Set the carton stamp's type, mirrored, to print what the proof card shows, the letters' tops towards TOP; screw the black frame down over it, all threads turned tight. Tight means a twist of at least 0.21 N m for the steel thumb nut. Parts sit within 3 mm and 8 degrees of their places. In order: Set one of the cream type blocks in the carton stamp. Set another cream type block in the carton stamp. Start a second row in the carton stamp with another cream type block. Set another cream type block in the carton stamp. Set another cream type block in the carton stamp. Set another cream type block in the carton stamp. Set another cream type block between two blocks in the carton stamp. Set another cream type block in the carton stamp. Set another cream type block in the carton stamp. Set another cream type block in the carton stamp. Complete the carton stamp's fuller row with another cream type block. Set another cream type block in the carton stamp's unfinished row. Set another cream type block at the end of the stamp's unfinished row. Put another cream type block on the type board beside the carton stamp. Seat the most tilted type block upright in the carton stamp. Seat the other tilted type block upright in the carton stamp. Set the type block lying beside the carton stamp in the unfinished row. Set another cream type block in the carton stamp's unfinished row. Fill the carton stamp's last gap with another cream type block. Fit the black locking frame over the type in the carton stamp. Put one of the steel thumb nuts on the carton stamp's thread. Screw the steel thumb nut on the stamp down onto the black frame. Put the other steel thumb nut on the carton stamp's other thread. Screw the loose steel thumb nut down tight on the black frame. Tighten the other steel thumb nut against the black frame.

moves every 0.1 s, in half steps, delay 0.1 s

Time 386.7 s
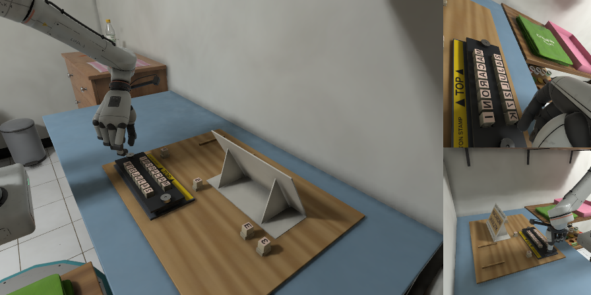C530 R427616439501600499497499400021t524537655i524596657m509562605r486557594l470555585e364499407

R502524494
R500524496
R499518497
R500512500
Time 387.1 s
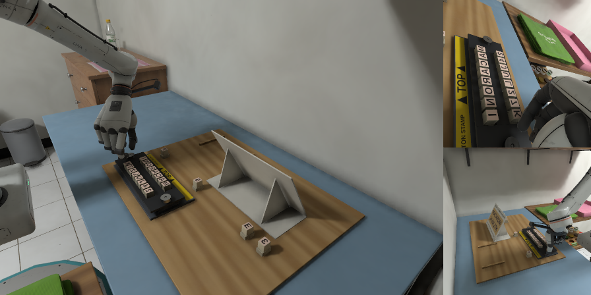C530 R427621439501600499497499400021t524537655i524596657m509562605r486557594l470555585e366501409

R501508498
hold
hold
hold
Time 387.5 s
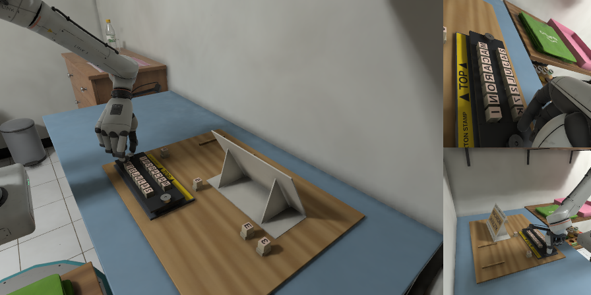C530 R427623439501600499497499400021t524537655i524596657m509562605r486557594l470555585e366501409

Rt501504500i501495500
hold
Ri501495500
Rt500503500i500495500
Ri500495500
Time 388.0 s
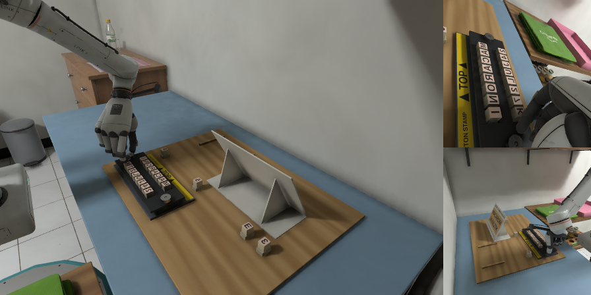C530 R427623439501600499497499400015t525541655i525591657m509562605r486557594l470555585e366501409

Rt500502500i501495500
Rt500503500i501494500
Rt500503500i501495500
Rt500499499i500499499
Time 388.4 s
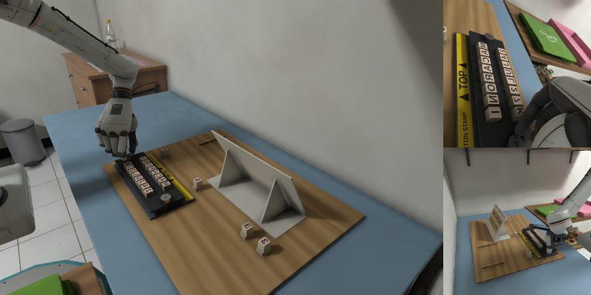C530 R427622439501600499497499400009t525543655i526585657m509562605r486557594l470555585e366501409

Rt500503498i500496498m500500499r500500499l500500499
Rm500500497r500501497l500501497
Rt500504499i500495498m500500496
Rt500505499i501495498r500501497l500501497
Rm500500497r499500497
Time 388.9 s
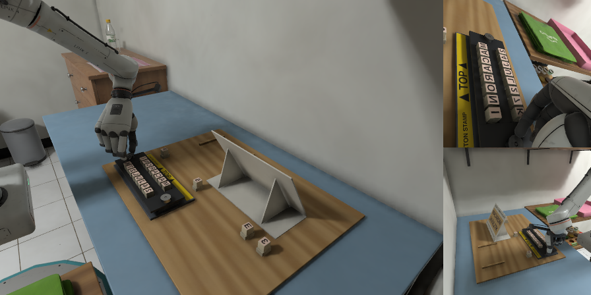C530 R427622439501600499497499400009t524543655i525585657m509562601r486558591l470556582e366501409

Rt500506498i501494497l501500498
Rt500507498i501493497m500500498r500500498l501500498
hold
Rt501508497i502491496m500500498r500501498l500501498
hold
Rt501509497i502490496m500500498r499501498
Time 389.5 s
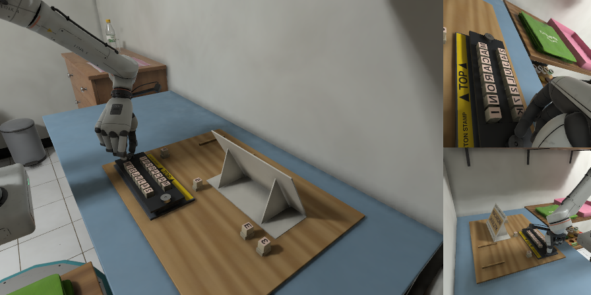C530 R427622439501600499497499400008t525544655i526584657m509562597r486558586l469557578e366501409

hold
R500500500500504500500t500511496i501489495m500500498r500501498l501500499
R500500500500514500500
R500500500500522500500t501512495i502488494m500501498r500501498l501500498
R498500499500526500500
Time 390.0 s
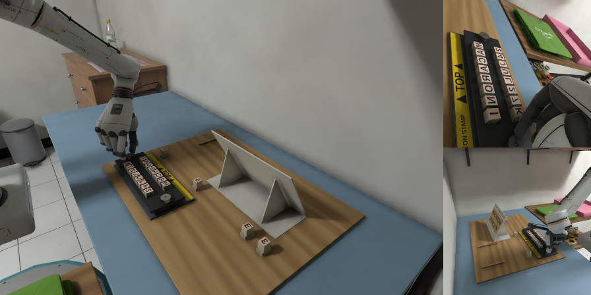C530 R427622439501600499487499401008t524544655i525585657m509562595r486559585l470558577e368502410

R498500499500530500500
R500500500500530500500t502514494i503486493m500500498r500501499
R500500500500530500500
R500500500500530500500t502515494i502485492m500500498r500501498l500501499
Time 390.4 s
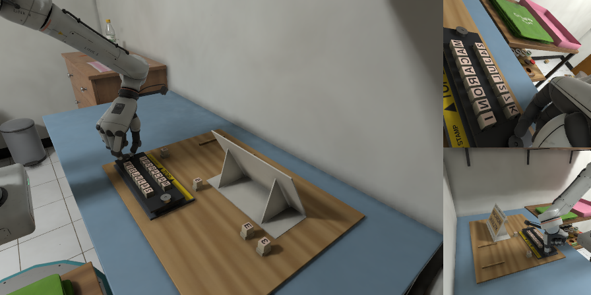C530 R427622439501600498465499406009t524544655i526584657m509563593r486560583l470558576e371504411

R500500500502530501500
R500500500502530501500t503516493i503484491m500500498l500501498
R500500500500528500500
R500500500500524500500t503517493i504483491m500501498r499501498
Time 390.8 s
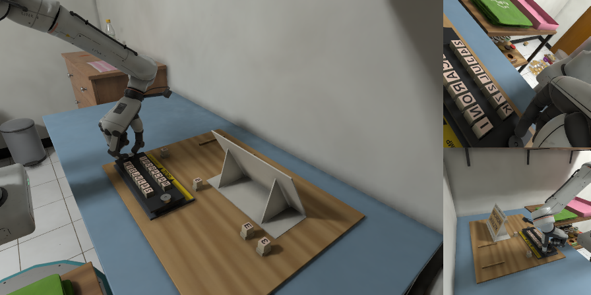C530 R427622439501600498445499417008t524544655i526585657m509563591r486560582l469559574e375505411

R500500500500516500500
R501500498500508500500t503518492i502482490l500500499
hold
hold
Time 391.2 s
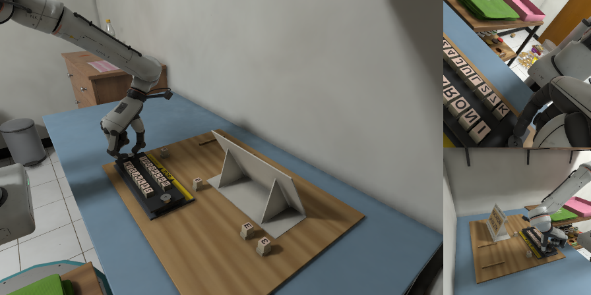C530 R427622439501600498439499421009t524544655i526585658m509564590r485561580l469559573e376506411

hold
R500500500502510501500
R500500500502520501500
R500500500500526500500
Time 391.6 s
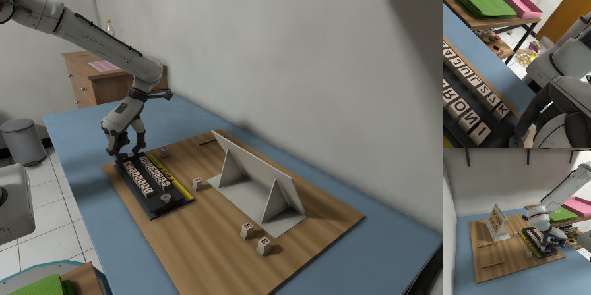C530 R427622439501600499433499426009t523544655i525585658m509564590r485561580l469559573e377506411

R500500500500530500500
R500500500500532500500
R500500500500532500500
R500500500502530501500
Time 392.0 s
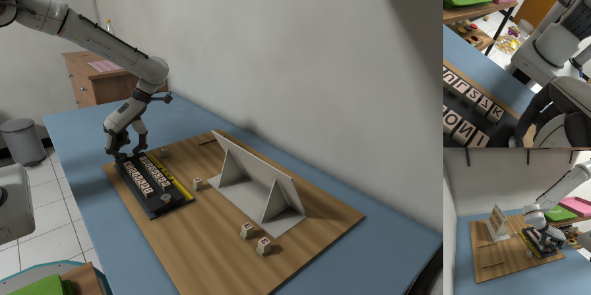C530 R427622439501600498418499443009t523544655i525585658m509564590r485561580l469559573e380507410

R502500501502524501500
hold
hold
R500500500501510498500
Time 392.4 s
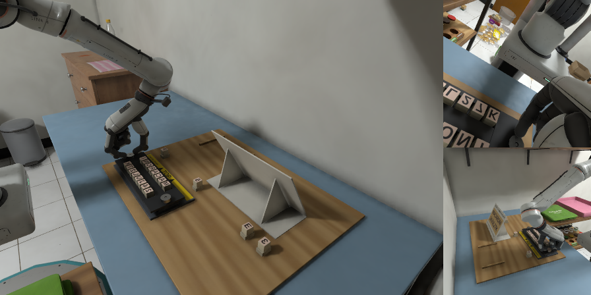C530 R427622439500600498412499452009t522544655i525585658m509564590r485561580l469559573e381508409

R500500500501520498500
R502500501502528501500
R502500501502532501500
R502500501500534500500
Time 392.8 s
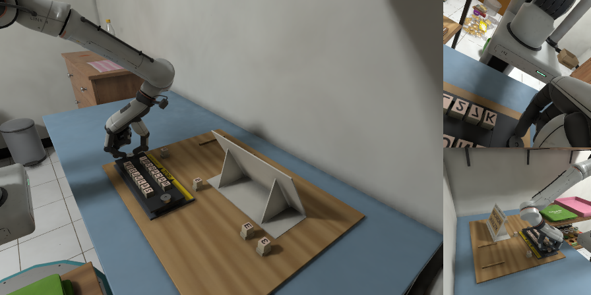C530 R427622439500600498405499469009t522545655i525585658m509564590r485561580l469559573e382507407

R502500501501534498500t506518492m500500499r500500499l501501499
R502500501503530499500
R502500501502524501500
R502500501500514500500
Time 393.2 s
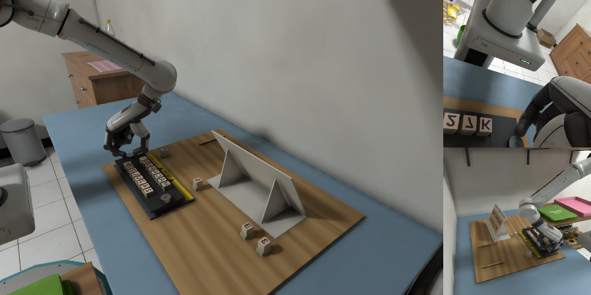C530 R427622439500600498400500490009t521545655i525585658m509564589r486561580l469560572e383507404

R502500501501506498500
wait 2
Rt506514495i502486493
Rt502505498i501495498
Rt500499500i500501500
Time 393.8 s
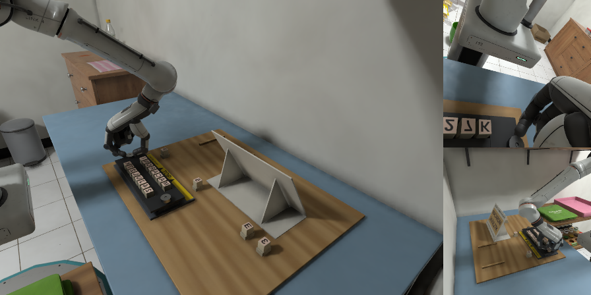C530 R427622439500600498400500492009t521545655i525585658m509564589r486561580l469560572e383507404

Rt500498500
Rt500497500i500502500
R500500500t500496500i500502500
Rt500494500i499507500m500499502r500499502l500499502
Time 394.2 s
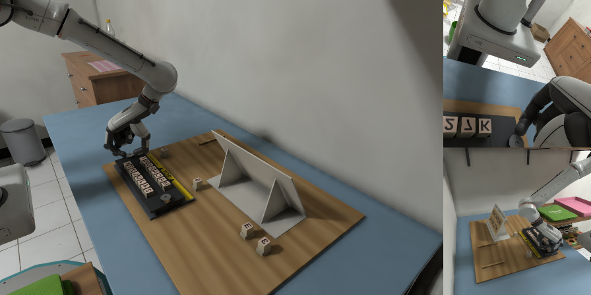C530 R427623439500600498400500493012t521543655i525587658m509564589r486561580l469560572e383507404

Rt501492501i498512499m500499508r500498506
Rt502496500i498509499m500497511r500498505l501497507
Ri499503499m500498510r500498509l502496506
Rt502501499m499500508l501498507
